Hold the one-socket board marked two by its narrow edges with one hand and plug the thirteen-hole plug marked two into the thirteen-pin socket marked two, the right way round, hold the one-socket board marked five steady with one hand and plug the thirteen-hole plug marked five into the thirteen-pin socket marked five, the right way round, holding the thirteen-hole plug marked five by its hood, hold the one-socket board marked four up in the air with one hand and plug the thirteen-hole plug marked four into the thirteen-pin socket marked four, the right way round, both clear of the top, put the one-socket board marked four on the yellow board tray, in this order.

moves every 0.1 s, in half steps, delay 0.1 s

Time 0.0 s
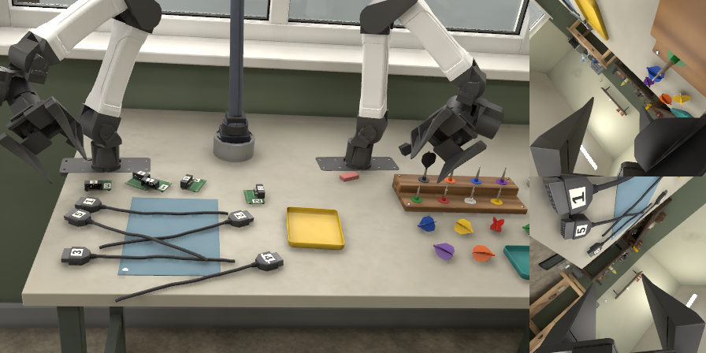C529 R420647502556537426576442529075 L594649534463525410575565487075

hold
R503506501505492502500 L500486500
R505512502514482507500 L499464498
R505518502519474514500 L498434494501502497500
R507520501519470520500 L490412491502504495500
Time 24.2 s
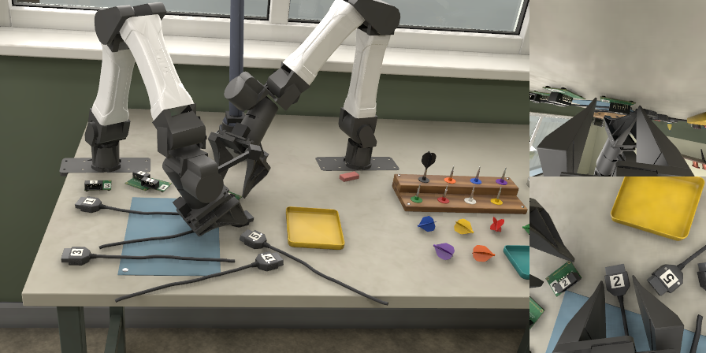C529 R501673513543587526550501413047 L495675538462570439587504450066

hold
hold
hold
R500504504503500501460 L503508501502500499460
R500504504503500501460 L503508501502500499460
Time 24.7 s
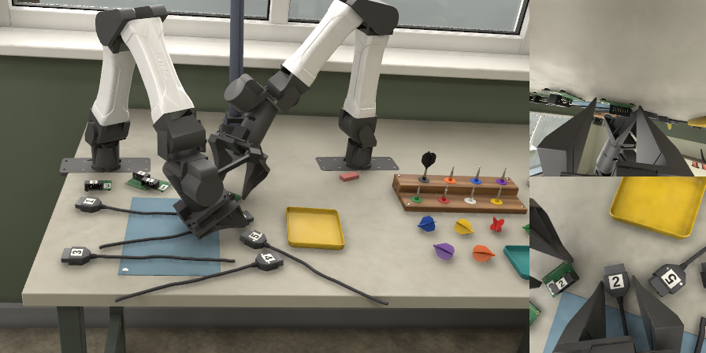C529 R501674513543587526550501413047 L495675538461569439587505450066

R501504502500500500462 L503508503502500499460
L503508503501500497490
R501490502498500505500 L503508503501500497490
R502466504495500513500 L504508500501498497490
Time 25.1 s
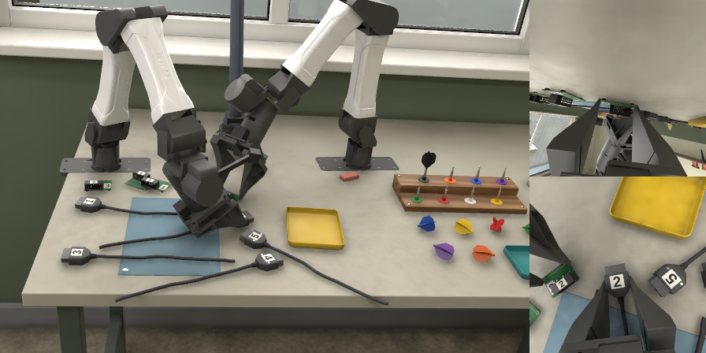C529 R501674513542587526550502413036 L495675538461569439587505450054

R498438505491496519500
R489418505487488521500
R473424507487480516500
R456446514494472507500 L505508502
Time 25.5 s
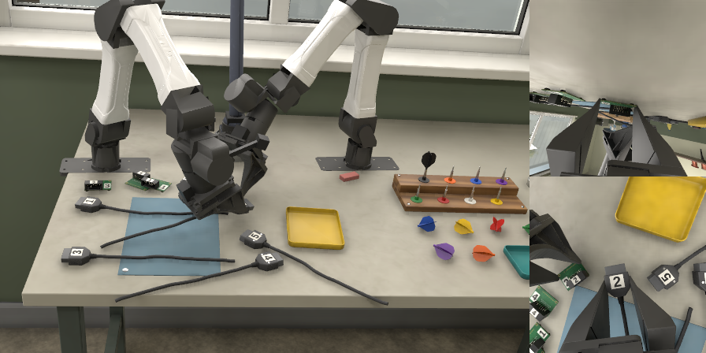C529 R499663514529593522553503416036 L495675538461569439587505451054

R444470521500464500500 L505500502
R439486521503464497500 L506486500
R448496520505468491500 L504468500500502500500
R462504523511474485500 L498452501499506503500
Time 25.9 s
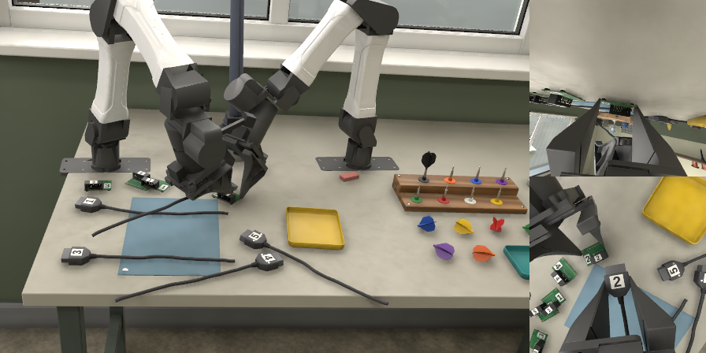C529 R488658518523593528571504430036 L496674538463570439587504451054

R481508523518482481500 L495454498495508504500
R498510520521492483500 L496472495493510505500
R505510513516498487500 L498490496495510504500
R503506507510500493500 L499496498497506503500
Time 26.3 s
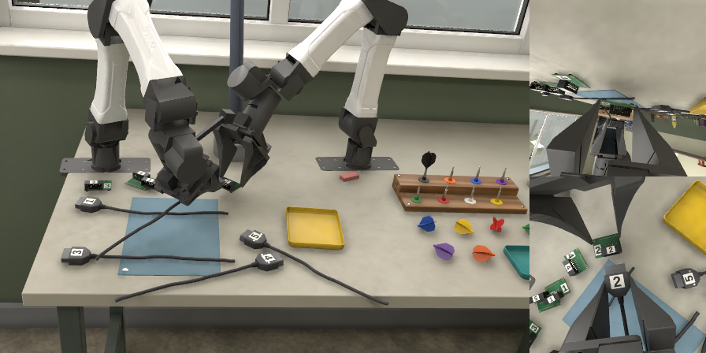C529 R485660522529587541579503438036 L495667538457568440584504445054

hold
hold
hold
R503506503500506500500 L499498498497500503500
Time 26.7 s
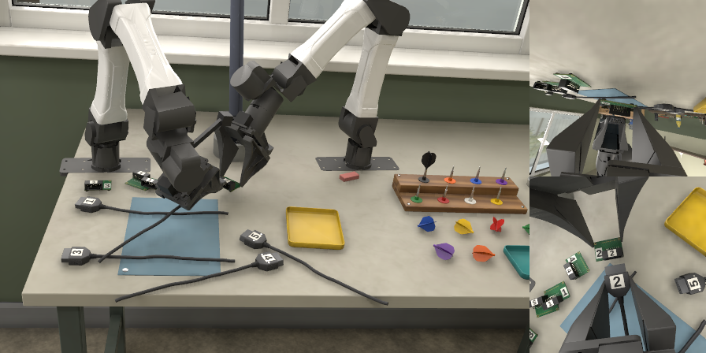C529 R485661523530585543579503438036 L495667538456567440583505444054

R507512506500510500500 L500500500495500504500
R506516508502514499500 L502502499493500503500
R508514508501512497500 L501500502493500503500
R508508510499508498500 L498500501
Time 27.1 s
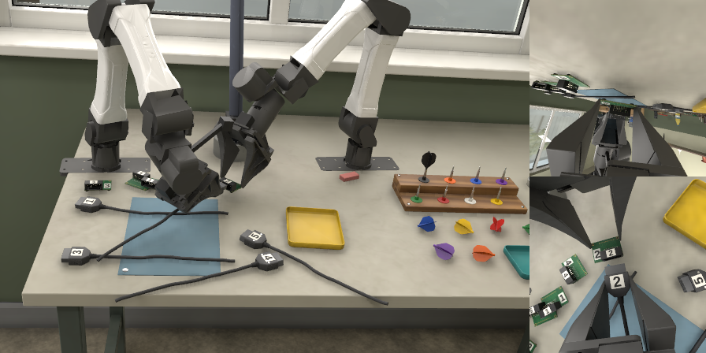C529 R486664524533585541574504433036 L495668538455564438583504444054

R511502511 L497498499497500503500
R511498515502500499500 L493492494497500503500
R509496516504500498500 L492490492495500504500
R505496513 L491490495
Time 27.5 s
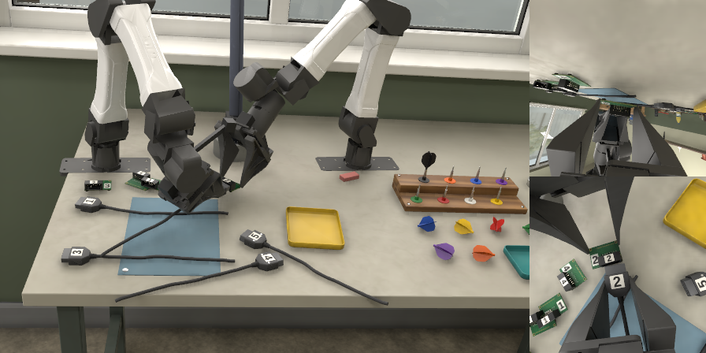C529 R488664526533585541573504432036 L495668537454563437583505444054

R503496507 L494492496497500503500
L495492493
hold
L491490495
R500502506502498499500 L486478487493498509500
R499508507501498502500 L478466479489496515500
R498510510502498504500 L473458477488496518500
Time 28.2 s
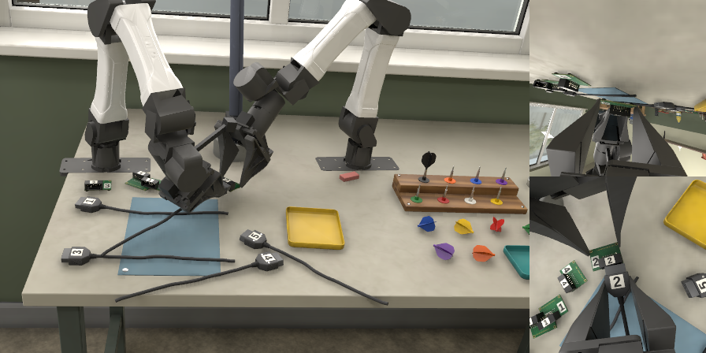C529 R487665526534585540573503432036 L495667537454562437583505444054

R497512512 L471454473486496519500
R490512522505496507500 L480456469485494515500
R481510532510494509500 L489460468483490511500
R478510535511494511500 L495462463483488511500
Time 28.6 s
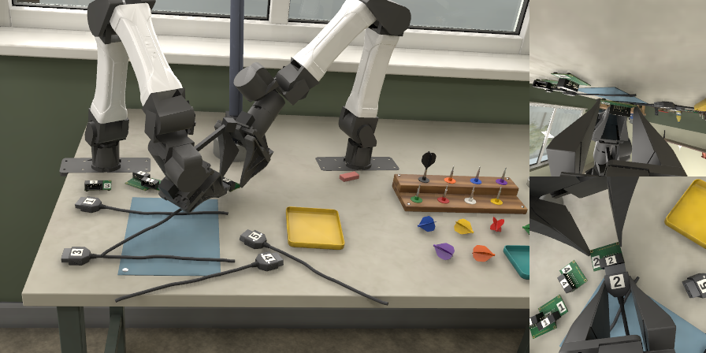C529 R487665527533585541573504432036 L495668537455563437583504444054

R479506537511494511500 L496460458484486509500
R485502537508490510500 L490456456487486510500
R494498537506486508500 L480448458490490513500
R507492536505484507500 L466442456492492516500
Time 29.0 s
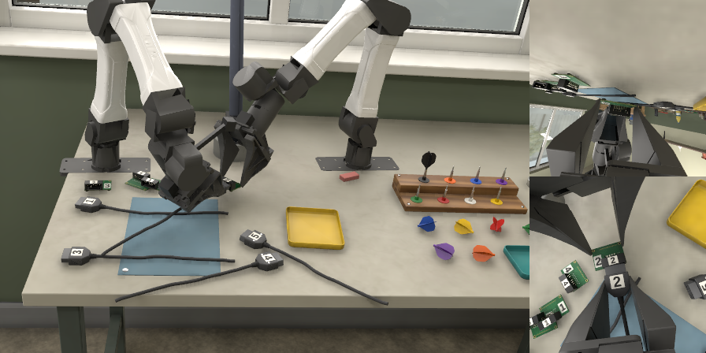C529 R487665527532586539575503434036 L496667537456565438583504445054

R515484535505484502500 L455434454489494520500
R514484533 L451434456486494523500
hold
hold
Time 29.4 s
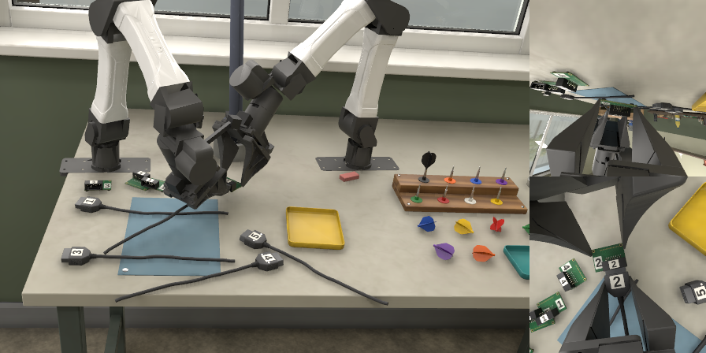C529 R488664527528588537578502437036 L496667537458569441584504445054

hold
R518480547519494494500 L437410442472492538500
R525474559524494490500 L423382426466490549500
R531468569531494485500 L409354413458488559500
R536462580536492483500 L395326399449486569500
R541456591542492480500 L383296387443484581500
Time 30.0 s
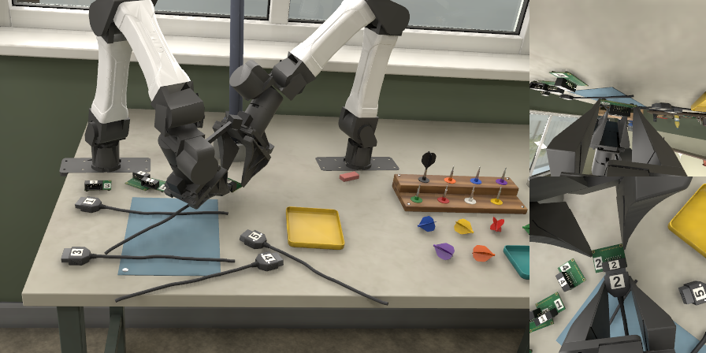C529 R489664528529588537578501438036 L496666536458568440584504446054

R545450602547492478500 L372264376437480592500
R550442613555492475500 L365232366429478604500
R553436621558492473500 L363210360423478611500
R551436622 L363204360
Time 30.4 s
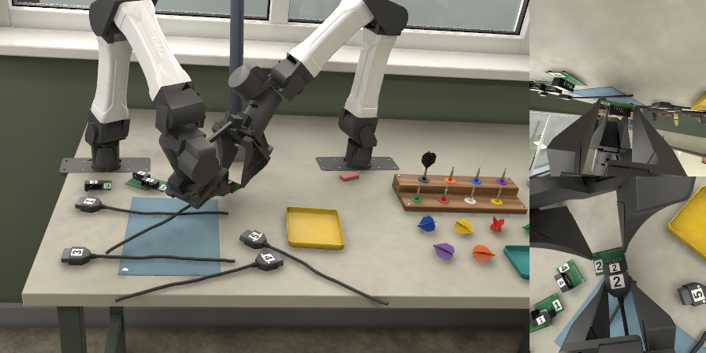C529 R490664528529588538579500438036 L495666535459567439585504447054

L362210363
R545442611556494479500 L368234371431480605500
R540448600551494481500 L373262380436482596500
R535452589545494483500 L381292394444486584500
R530458581539496486500 L391320407451488575500
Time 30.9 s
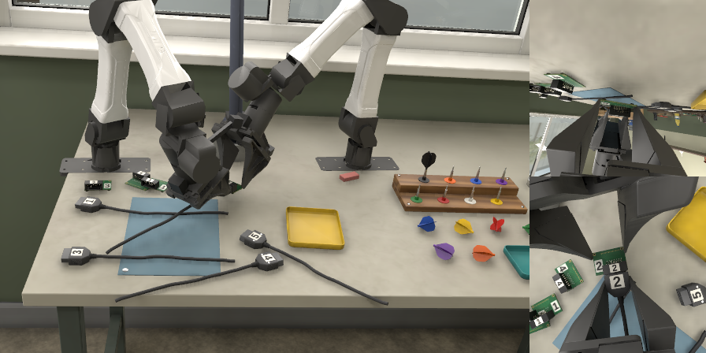C529 R490665528529588536578499438036 L496667535459568440584502446054

R524466568534496488500 L403350419460490565500
R520472557528498490500 L417380433468490553500
R515478546523498493500 L433406448475492543500
R510484533518498497500 L450432465483494531500
R502490521513500499500 L468458481491496521500
R499494507505500502500 L490484498497498508500
R491500493500502504500 L513508514507500495500
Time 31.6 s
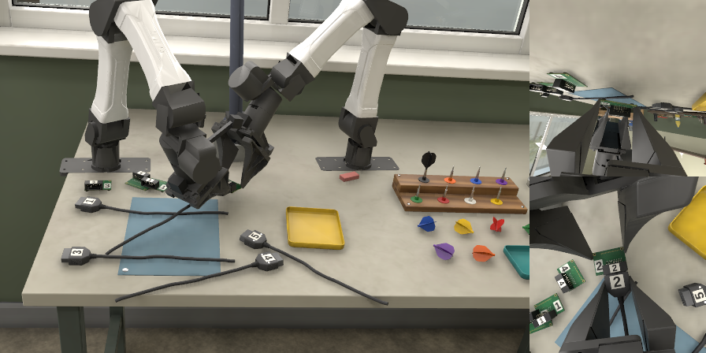C529 R489665528529589537578501438036 L495667536458569441583503444054

R486504482494502507500 L532526525512500486500
R491502493497502503500 L521514515508498492500
R497500503503500501500 L506500500503496501500
R498500505 L501498497501496502500
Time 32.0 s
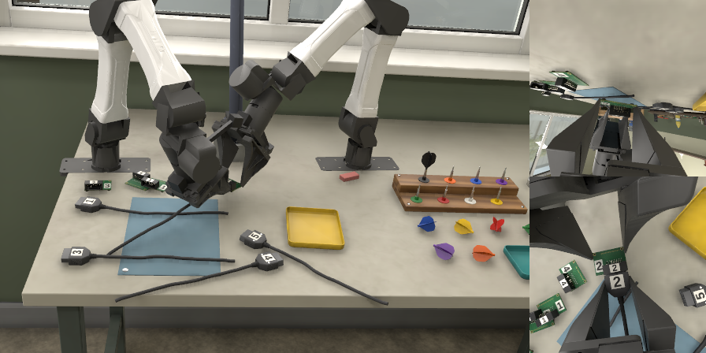C529 R489664528529588537578501437036 L496667537457569441583504444054

hold
hold
R496502500501500502517
hold
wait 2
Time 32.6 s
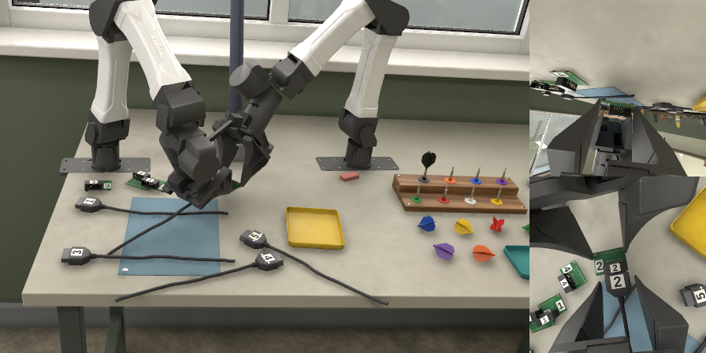C529 R489664528529588537578501437053 L496667537458569441583504445054

R497498499501500502505 L502502499
R489482489 L502516504501500502500
R483462479498498501500 L500532506501504502500
R473446468490490498500 L499538503
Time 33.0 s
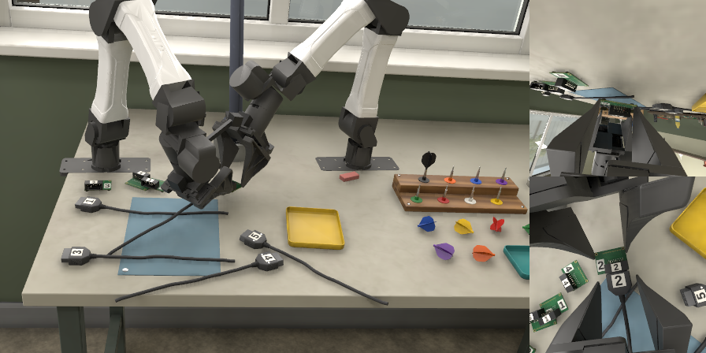C529 R488662527528588538578502437058 L496669537457569442583504444054

R470438465481482495500 L497532497
R470444469475474493500 L492520497
R474456479475472491500 L494512496499500503512
R478464483476470490500 L496506495
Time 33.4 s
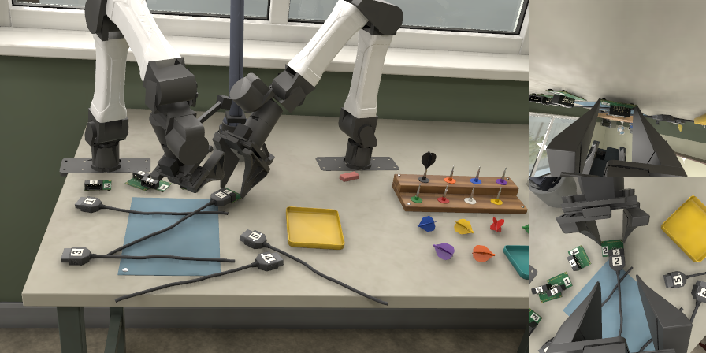C529 R482651521527591530585492448058 L496675538457569443582504443054

R480464483474470489500
R480466483473470487500
R478466483473470487500 L502500499
R478470483474470489500 L500478500502502499500
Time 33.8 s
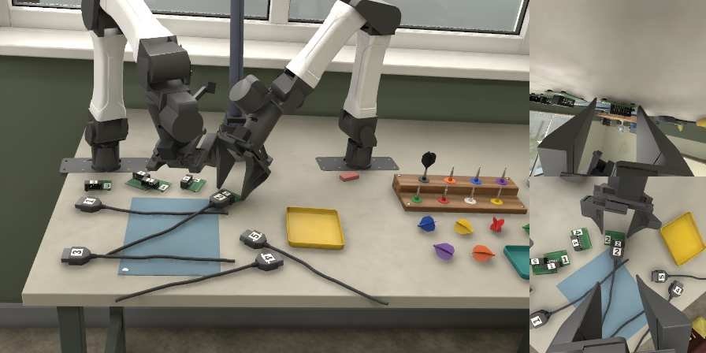C529 R478645517529594521593478469058 L495675537456569442582505443066

R478470483474470489500 L497456499502504499500
R478472483474470489500 L483436501504514498500
R478474483474470489500 L472438501507524495500
R480476483474470489500 L465454504511532491500
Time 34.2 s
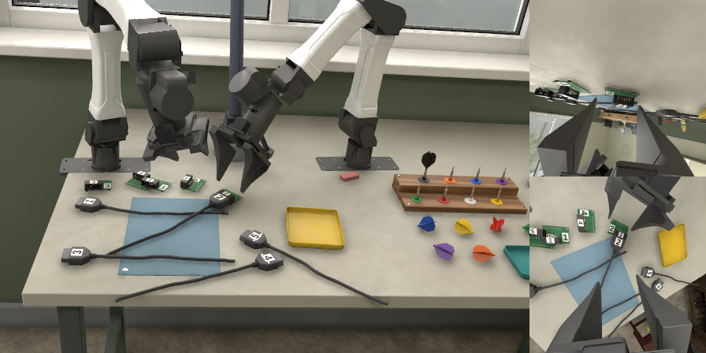C529 R475640514533594511594468493058 L493667538454571447578505438066

R480476483474470489500 L462472507511534489492
R480478483474470489500 L462484507510536487500
R480480483474468489500 L463486505510536487500
R481480482474468489500 L462484503510536487500
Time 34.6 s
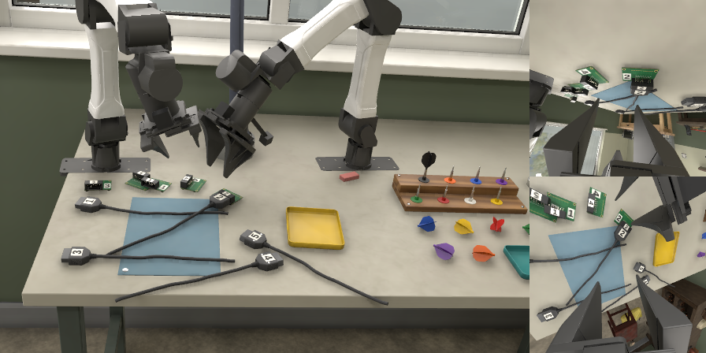C529 R470636511538592502591462519058 L486662539449578464562504422058

R482480484473470487500 L462484503509536485500
R482482484473470487500 L463488505507538486500
R482484484473470487500 L462492503506538489500
R482488484476470489500 L461498501502538495500
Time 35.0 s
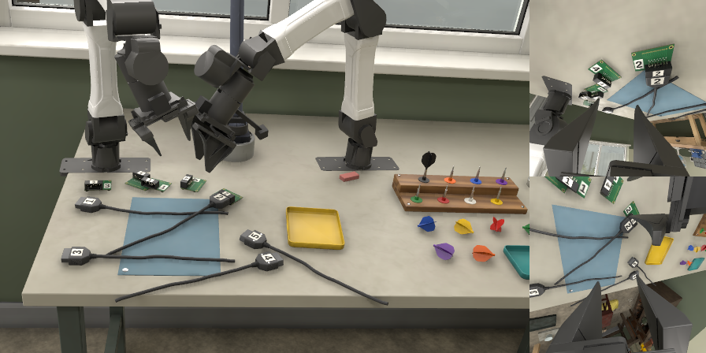C529 R467633508545589495581461544058 L478659540449584482540504409058

R480490484476470489500 L461506499500538500500
R479492485474468489500 L460514502500538504500
R479494485474468489500 L458518503499538509500
R481494486476470489500 L457518501499538513500
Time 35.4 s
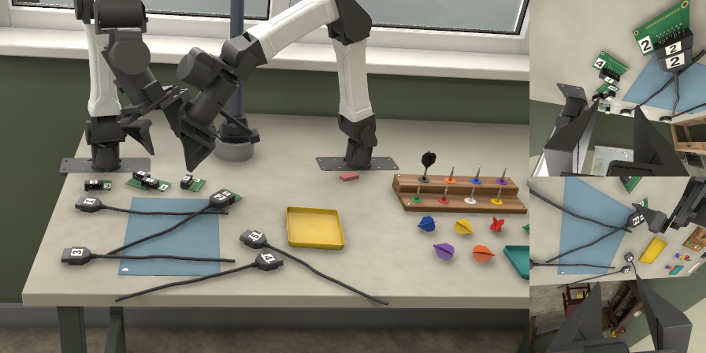C529 R463631505553584491567465566058 L471660540446584495516505401058

R483494485476470489500 L456518503499540513500
R481494486475470487500 L456518503501538513500
R479496487473470487500 L460518502501538513500
R479498487474470489500 L462518503501536513500
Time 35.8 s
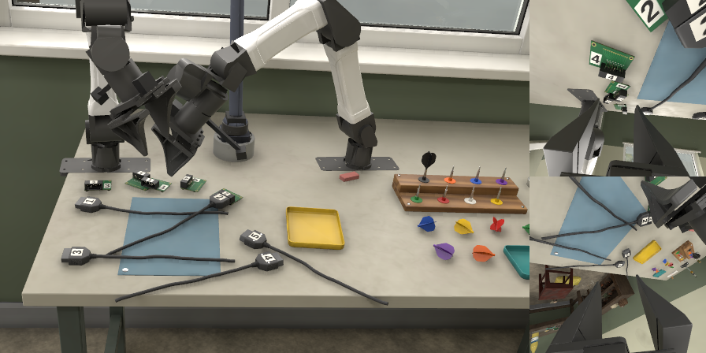C529 R459630502562578489549473583058 L463663541440579511489505401058

R481500486475468491500 L466516501502532510500
R483502485474468489500 L477510501503520507500
R482504488476470489500 L489504500502508504500
R482506488479472485500
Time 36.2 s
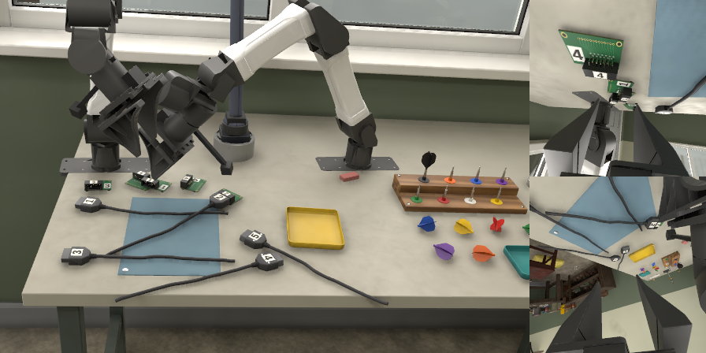C529 R456630499569571490528487595058 L457666542438575523471505404058

R482504488481474486500
R488504492487484490500
hold
hold
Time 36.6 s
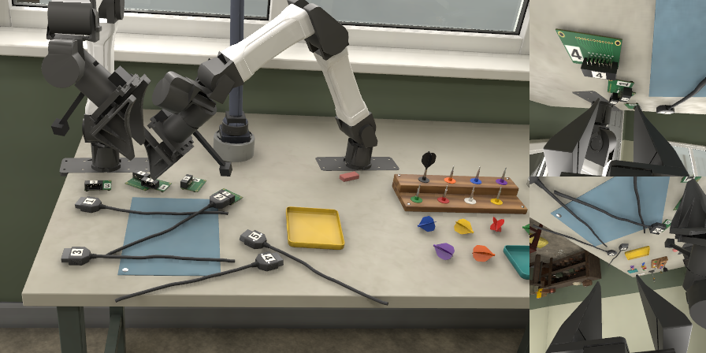C529 R453631497575565492514496599058 L457666542438575523471505404058

L501518497502498499497
L503534497503496497500
L504542498
L504536498
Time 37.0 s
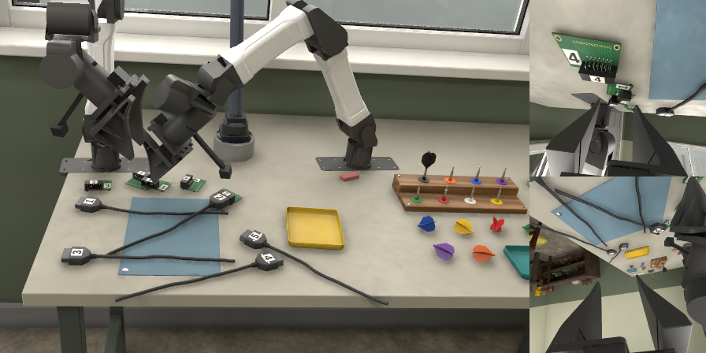C529 R453631497575565492513496599058 L457669542438575523472506404055

L502528499
L502520499
hold
hold
